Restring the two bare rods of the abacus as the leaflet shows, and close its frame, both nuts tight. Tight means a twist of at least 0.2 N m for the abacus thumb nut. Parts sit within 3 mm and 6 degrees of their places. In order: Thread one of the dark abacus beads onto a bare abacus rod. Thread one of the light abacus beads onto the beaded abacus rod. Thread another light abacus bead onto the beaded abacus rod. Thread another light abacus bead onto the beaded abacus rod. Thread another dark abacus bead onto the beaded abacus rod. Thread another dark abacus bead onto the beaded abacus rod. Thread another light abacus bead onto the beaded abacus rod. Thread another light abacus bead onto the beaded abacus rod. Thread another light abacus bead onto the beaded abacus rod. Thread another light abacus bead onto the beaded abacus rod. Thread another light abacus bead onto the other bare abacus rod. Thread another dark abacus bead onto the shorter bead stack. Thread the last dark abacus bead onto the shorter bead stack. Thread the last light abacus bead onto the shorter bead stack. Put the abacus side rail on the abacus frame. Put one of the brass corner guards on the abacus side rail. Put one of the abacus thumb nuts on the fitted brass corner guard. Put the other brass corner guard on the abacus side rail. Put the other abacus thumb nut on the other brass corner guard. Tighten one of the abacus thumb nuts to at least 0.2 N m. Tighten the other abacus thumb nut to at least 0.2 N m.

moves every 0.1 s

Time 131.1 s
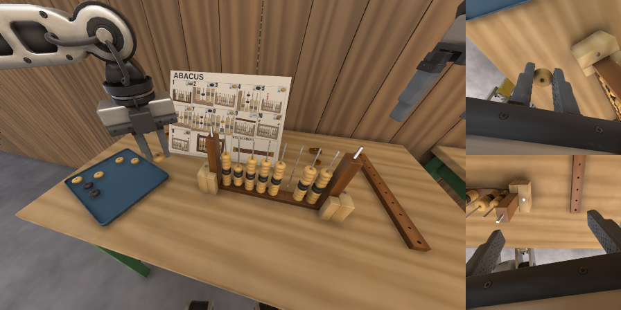C541 R584531309500600500600500498110e620504253 L458558315500600499588501547024e395506282 E501541

L541469510501495500500
L541470510501494500500
L542472510500494500500
L545480511500494500500
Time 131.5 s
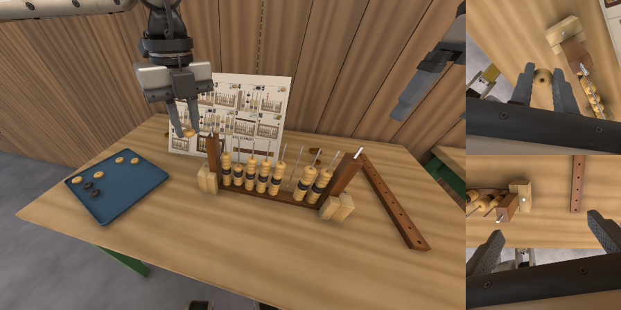C541 R584531309500600500600500498110e620504253 L479544320499600499584501555024e411497290 E501541

L548488512500494499500e545487513
L548497512500493499500
L545502511501493500500
L535508508501495500500
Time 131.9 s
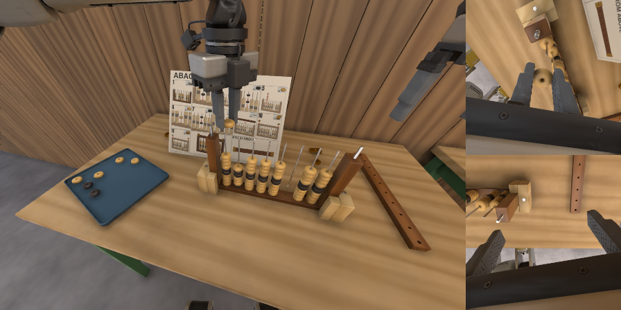C541 R584531309500600500600500498110e620504253 L499543324499600499578501563024e431494295 E501541

L523509506501497499500
L511507504
hold
L500500500500500500500
hold
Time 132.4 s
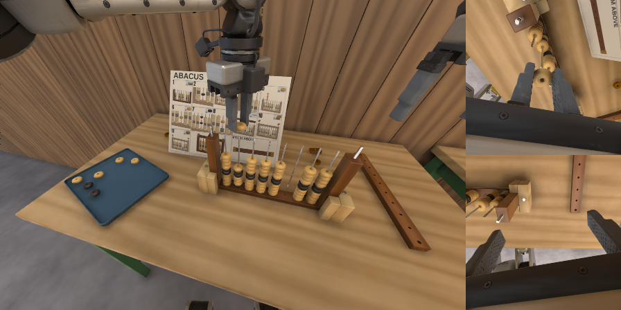C541 R584531309500600500600500498110e620504253 L503545326500600500577500564024e437495297 E501541

L499501500
L499508500
L499515500
L500516500
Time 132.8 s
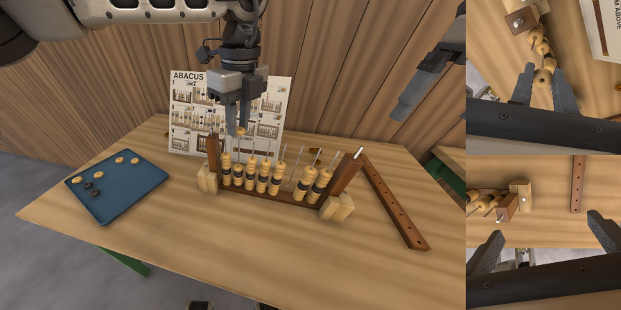C541 R584531309500600500600500498110e620504253 L503549326500600500577500564024e437496297 E501541

L500515499
L500517500
L500519500
L500520500
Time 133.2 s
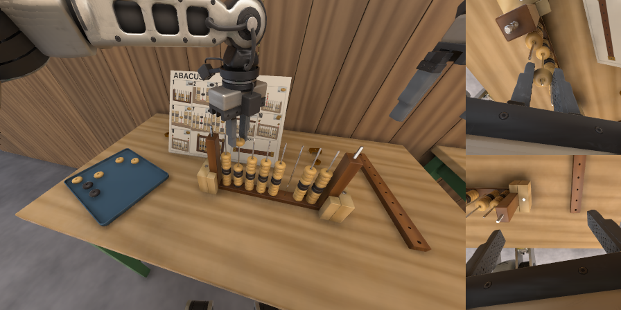C541 R584531309500600500600500498110e620504253 L503555326500600500577500564024e436500299 E501541

L500518500
L500511500
hold
hold
L500500500500500500515
